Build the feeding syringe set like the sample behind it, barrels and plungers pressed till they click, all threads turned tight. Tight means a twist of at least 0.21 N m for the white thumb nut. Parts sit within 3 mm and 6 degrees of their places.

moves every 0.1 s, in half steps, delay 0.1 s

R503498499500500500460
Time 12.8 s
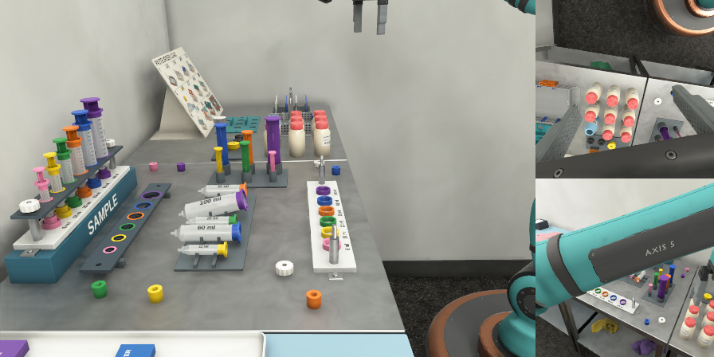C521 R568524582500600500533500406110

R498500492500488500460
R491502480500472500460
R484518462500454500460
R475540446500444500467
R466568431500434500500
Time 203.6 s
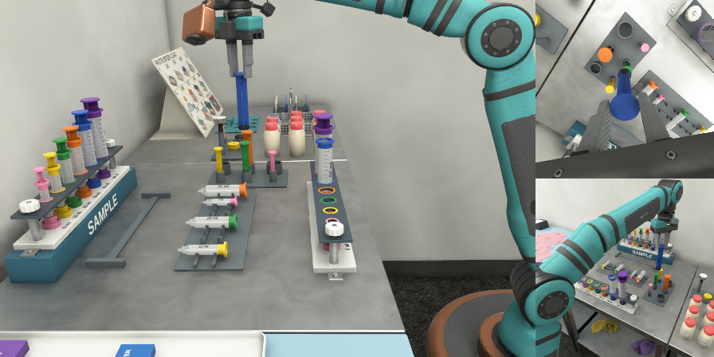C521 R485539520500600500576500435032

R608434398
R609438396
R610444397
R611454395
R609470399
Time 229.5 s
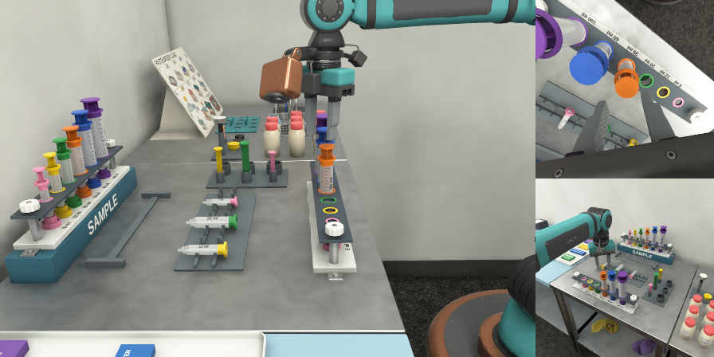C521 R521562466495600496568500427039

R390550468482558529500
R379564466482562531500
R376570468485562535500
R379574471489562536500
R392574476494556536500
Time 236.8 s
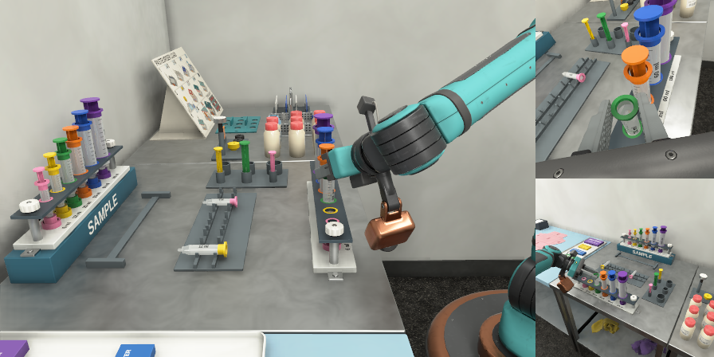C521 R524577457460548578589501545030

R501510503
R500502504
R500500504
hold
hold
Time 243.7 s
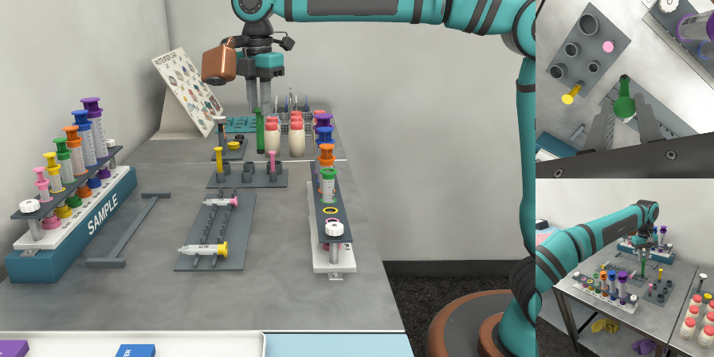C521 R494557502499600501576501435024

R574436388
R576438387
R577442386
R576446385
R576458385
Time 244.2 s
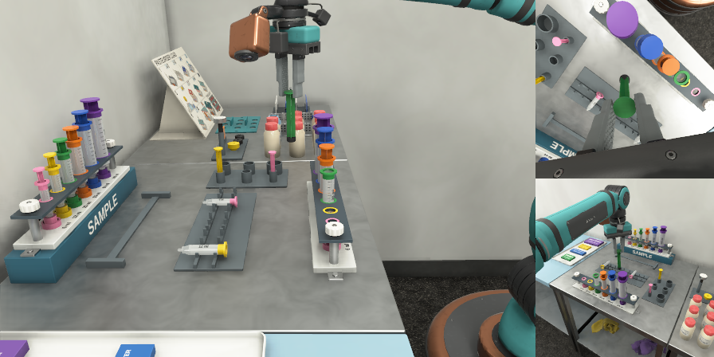C521 R510544477500600501576501435024

R572474390
R562504407
R547532430
R527550458
R515552481
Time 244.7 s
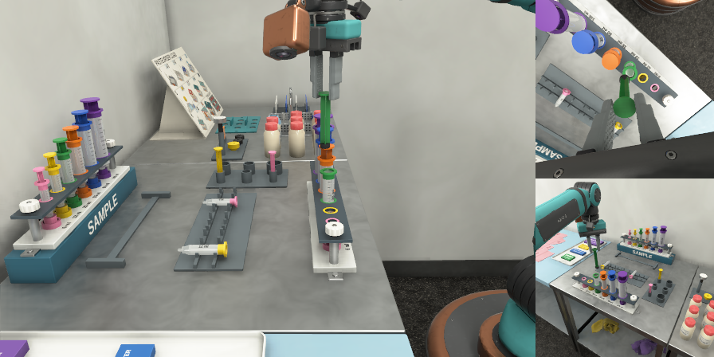C521 R524543456500600501576501435024

R506536494
hold
hold
R503498499
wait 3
R502498501
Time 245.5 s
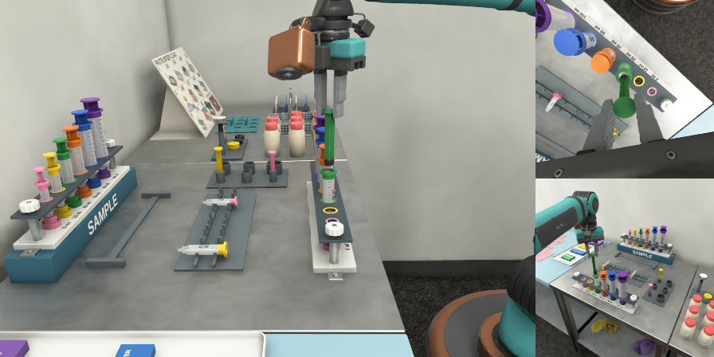C521 R525549455500600500576500435024

R501498503
hold
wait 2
R502510501
R502522501
R502530501499502502500
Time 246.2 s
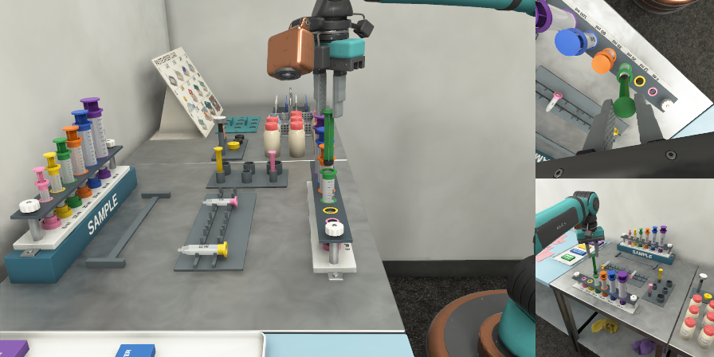C521 R525550455500600500576500435024

R503530499
R504534500
R503544499500500500500
R502560501
R502570501
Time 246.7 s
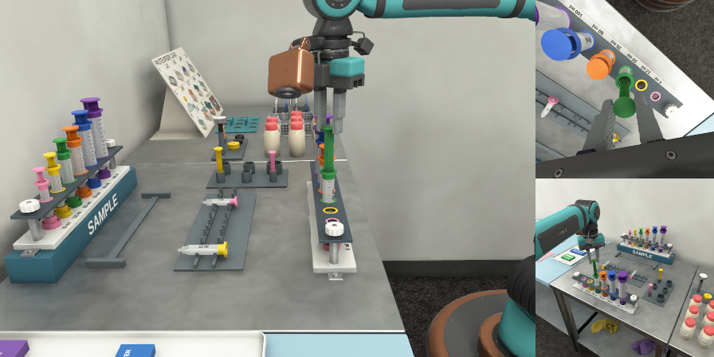C521 R525558455499600500576500435024

R502566501
R503554499
R503542499
R503534499
R502520501
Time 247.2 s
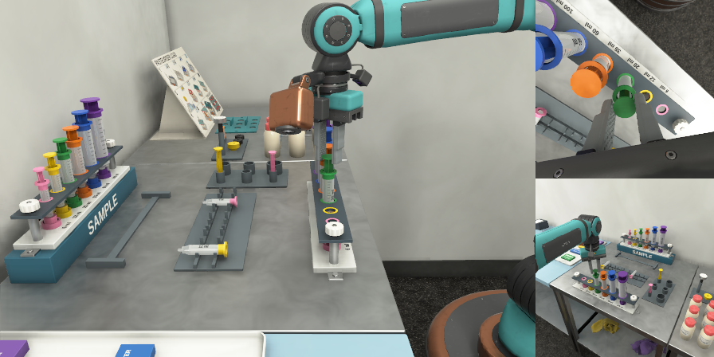C521 R525572455500600500576500435024

hold
R500508500
R500500500
R500496500
hold
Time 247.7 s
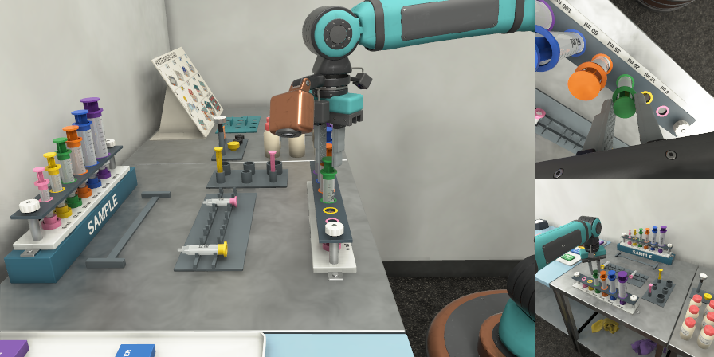C521 R525572455500600500576500435024

hold
hold
hold
R503498499500500500512
hold
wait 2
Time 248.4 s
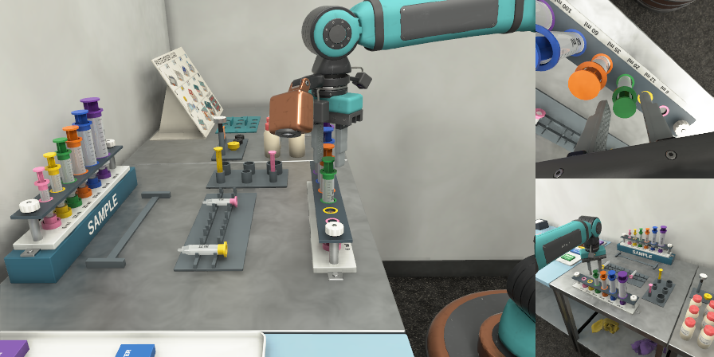C521 R525572455500600500576500435036

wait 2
R502476501499502502500
R497456498498504503500
R480454487493516507500
R456476472488530511500
R424506456484544518500
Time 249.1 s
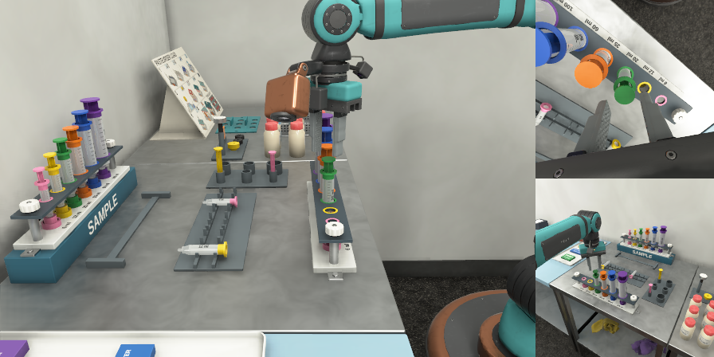C521 R523566454497600497572500430036

R399528443482552524500
R384544436482556529500
R378552434484560533500
R377558436486560534500
R379560437489558536500
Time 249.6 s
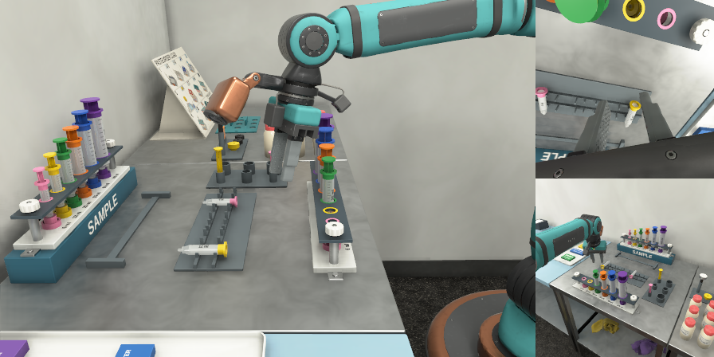C521 R499574441475596491537500407036

R389562444493554533500
R405560452495550530500
R432552466498540525500
R458542480500528519500
R481524493500514512500
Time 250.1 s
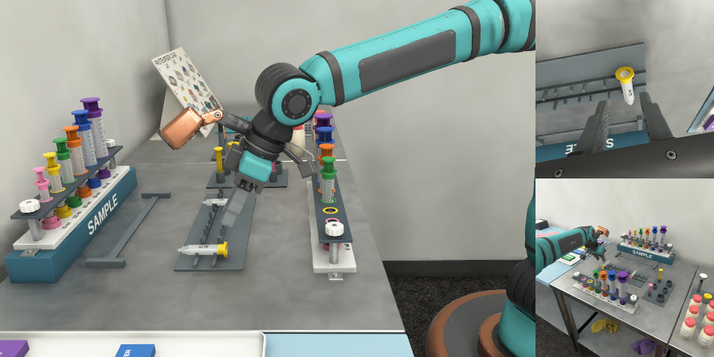C521 R477588430453588500499500400036

hold
R500502500501502503500
hold
hold
hold
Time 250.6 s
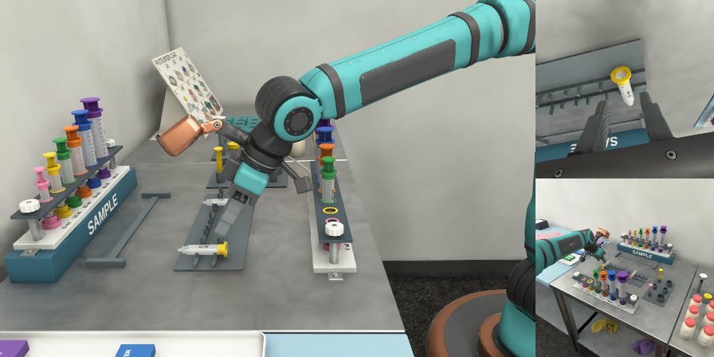C521 R475590430450586503494500400036

R503518499
R503538499
R503550499
R503544499
R503538499
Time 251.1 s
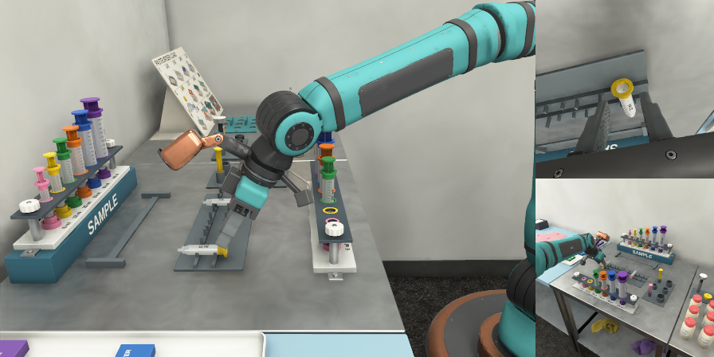C521 R475597429450586503495500400036

R502532501
R502522501
R502510501
hold
hold
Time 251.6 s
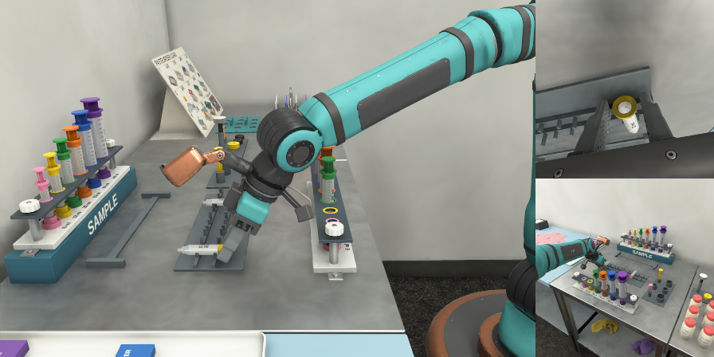C521 R476603429450586503494500400036

hold
R502496501500500500464
hold
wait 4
R503476499
R503452499499496497500
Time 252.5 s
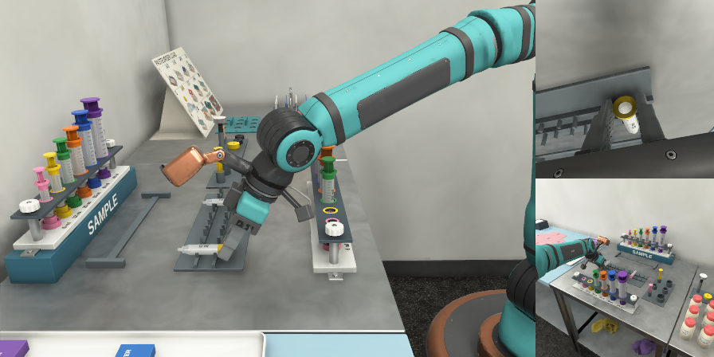C521 R476603429450586503495500400026

R513438499499480487500
R525440502500460474500
R541444502504442464500
R552448507508434458500
R561452508513430456500
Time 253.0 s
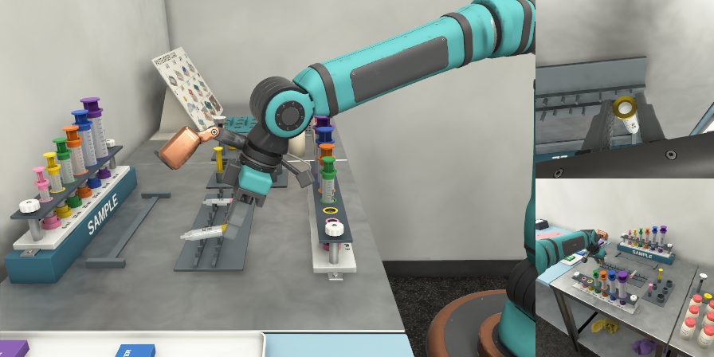C521 R479592430462592495515501401026

R564456512518430457500
R566458516521430459500
R566460518525432461500
R565460520530432464500
R564460522535432468500
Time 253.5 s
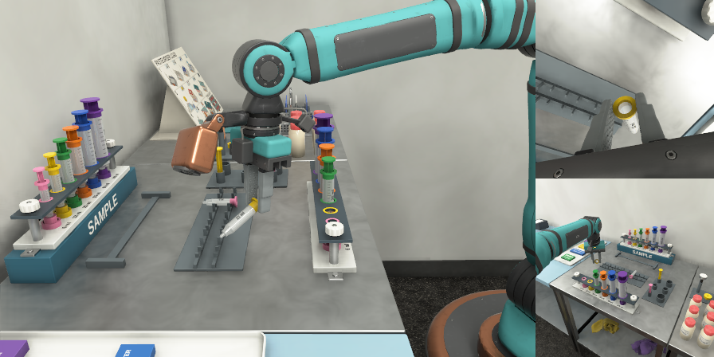C521 R493582432495600497564501424026

R562460522539430472500
R560462524541430476500
R557462526545430481500
R554464527546432487500
R550464525546432491500
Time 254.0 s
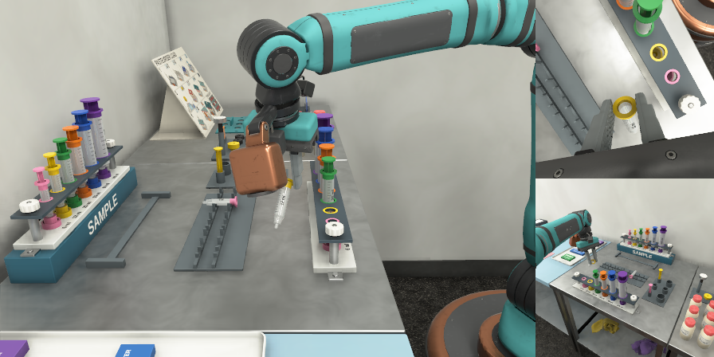C521 R506574437509596528595501469026

R549466524547432497500
R545468522547430501500
R544470521545430507500
R540474519543430511500
R537480516541432517500
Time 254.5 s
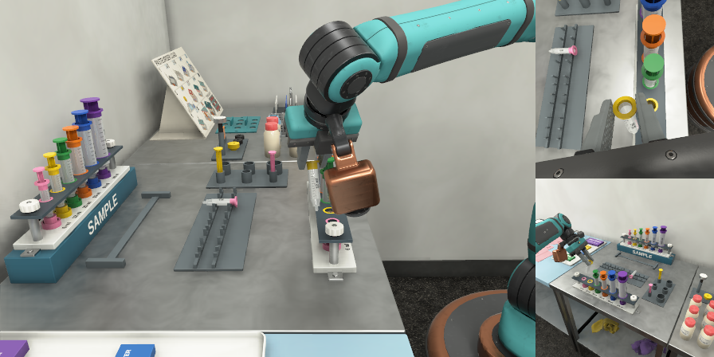C521 R516567443486579560597500523026

R532490513539432520500
R526498507534434524500
R517512504527448522500
R509522501516464515500
R503522499507482507500
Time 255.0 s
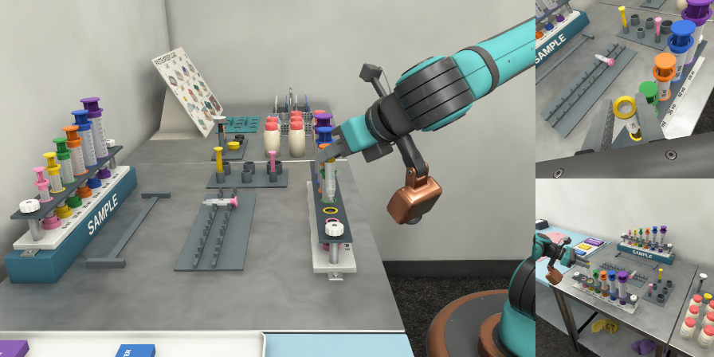C521 R523565445443554562574500567026

hold
hold
hold
hold
hold
R502514501
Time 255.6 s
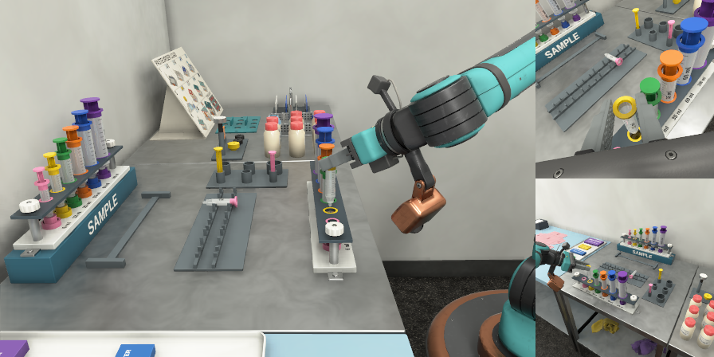C521 R523568445437550559568500573026

R501532503
R499548502
R502550501
R502544501
R502534501
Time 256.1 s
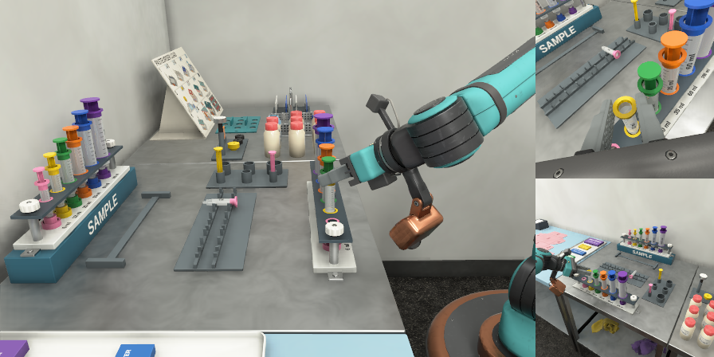C521 R523577445437550559568500573026

R502530501
R502528501500500500500
R502526501
hold
R499508502
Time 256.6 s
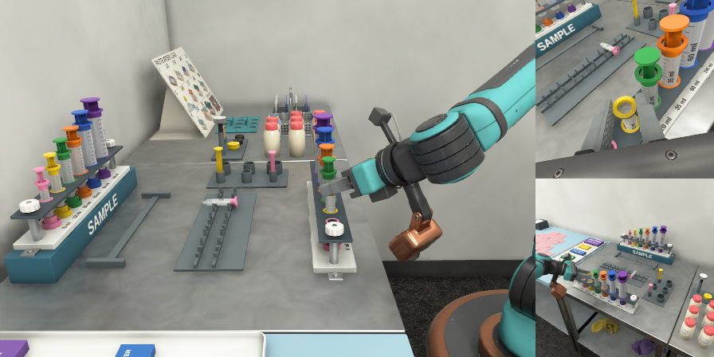C521 R523580445436548560568501573026

R499500502
hold
R501498503
hold
hold
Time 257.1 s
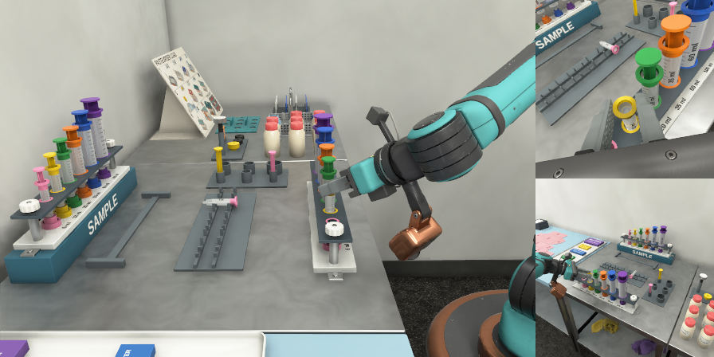C521 R523580445437550559568500573026

R502498501500500500510
R502498501500500500509
hold
hold
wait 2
R502476501
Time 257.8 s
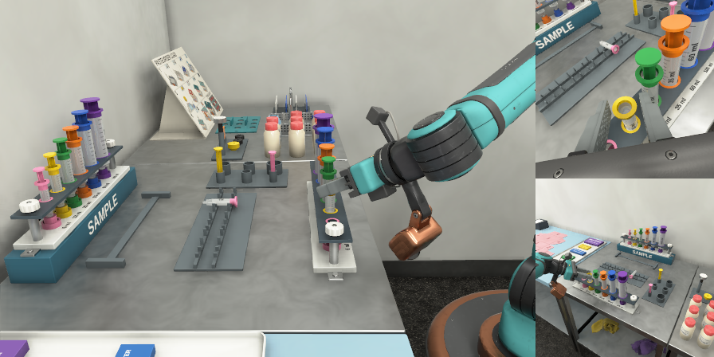C521 R523580445437550559568500573035

R502452501498502499500
R500428507495506497500
R495416516493512493500
R481412538487520487500
R464416560482528484500
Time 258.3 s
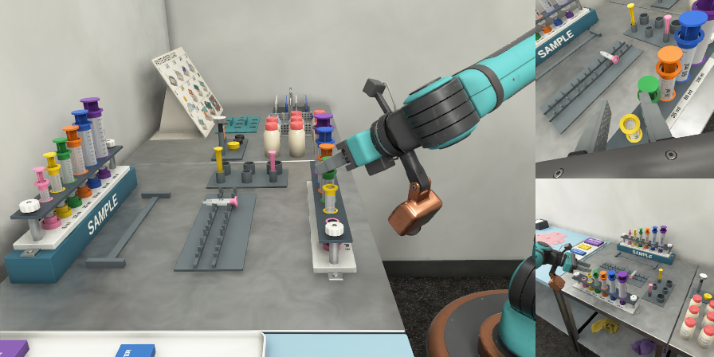C521 R522568447441554560572500570035

R445438586475536479500
R435464603471540479500
R426488612467542481500
R424504615466542483500
R424512615466542486500
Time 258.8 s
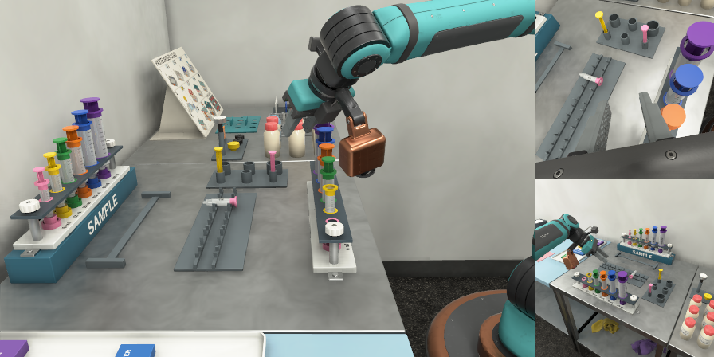C521 R508558467468574559588500547035

R424518613465542487500
R425522611466542490500
R421524609465542492500
R421526609464540494500
R420526608462540497500
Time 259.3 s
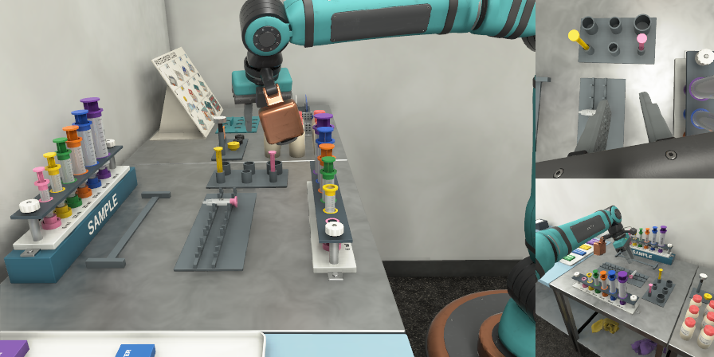C521 R492563489491589544598500519035

R420526608462542500500
R420526603463542502500
R424528597466540505500
R432528585468536506500
R449526562472532506500
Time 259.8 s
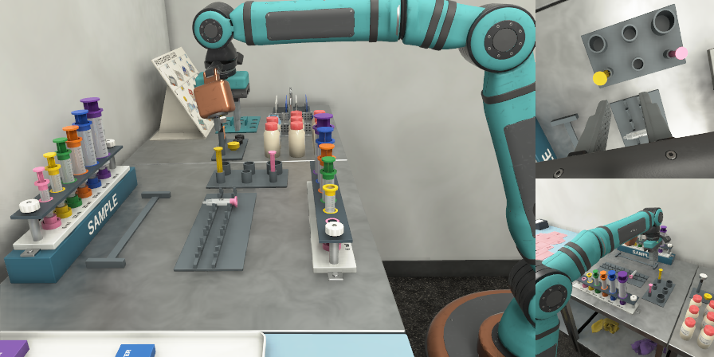C521 R472570515502599513599500483035

R466522538477526507500
R487512518487516506500
hold
hold
hold
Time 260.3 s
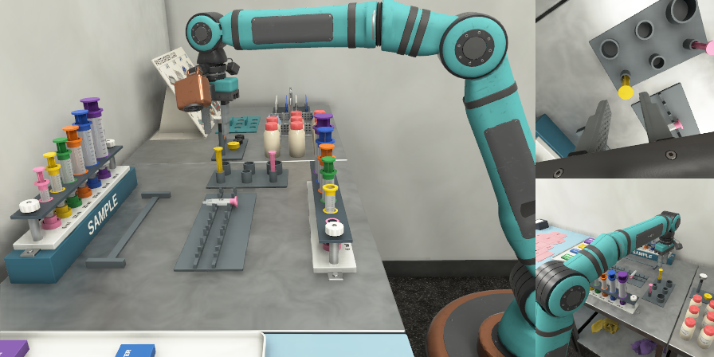C521 R466574522500600500595500469035

hold
R503514495
R503532492
R503544492
R502542497
R501536498
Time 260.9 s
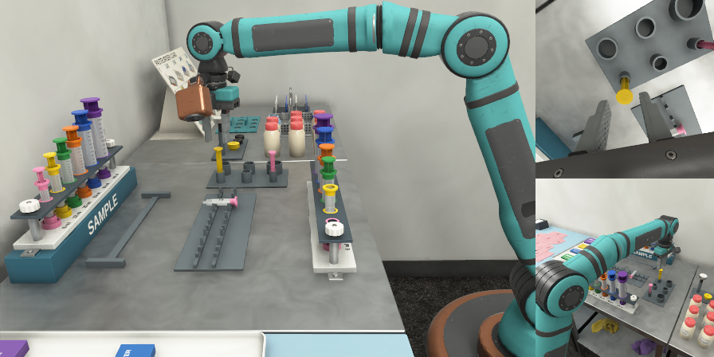C521 R466580521500600500595500469035

R503530499
R503518499
hold
hold
hold
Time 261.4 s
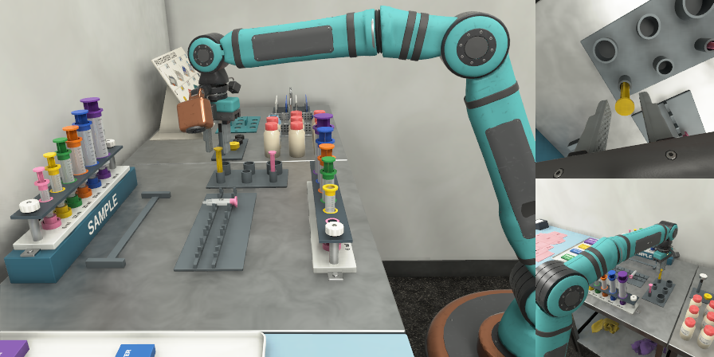C521 R466585522500600500595500469035

hold
hold
R502496497
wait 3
R503498499500498500465
hold
hold
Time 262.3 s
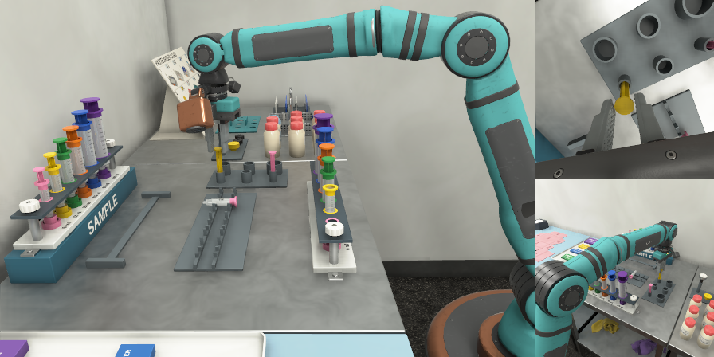C521 R466585521500600500595500469021

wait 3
R503474499
R504450498
R508430491500504500500
R516428479500506500500
R534428453500510500500
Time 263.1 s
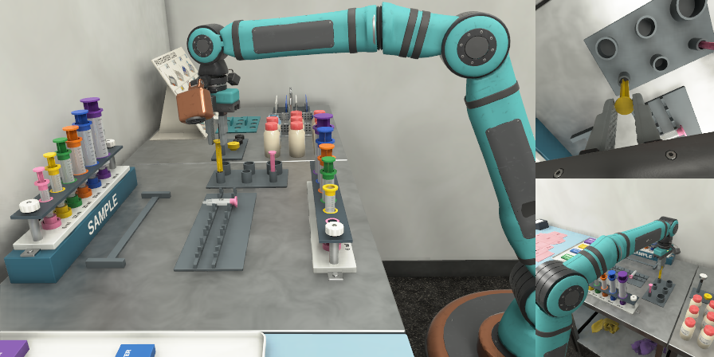C521 R466579521500600500595500469020

R556428427500512500500
R573430404502512501500
R582436393500514500500
R583442387500514500500
R585444385497514501500
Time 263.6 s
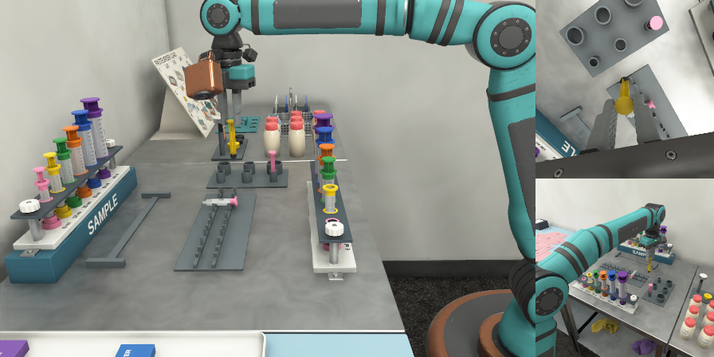C521 R478564505500600501592501461020

R586446387497514501500
R586446387498514499500
R587450385500516500500
R588452383500516500500
R588454383500516500500
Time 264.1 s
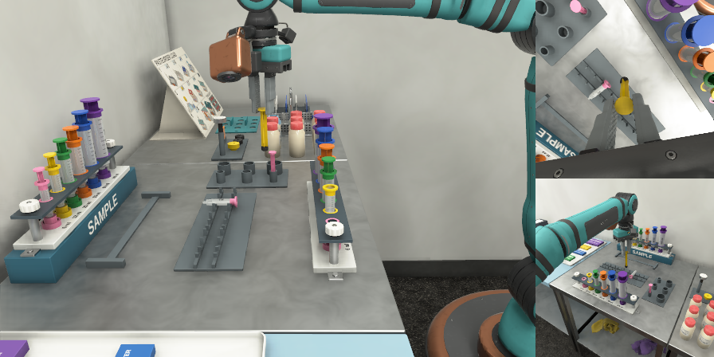C521 R497552480500600501587500450020

R588460383498514499500
R587472382498514499500
R585486385497514501500
R574514402497514501500
R557540425497512501500
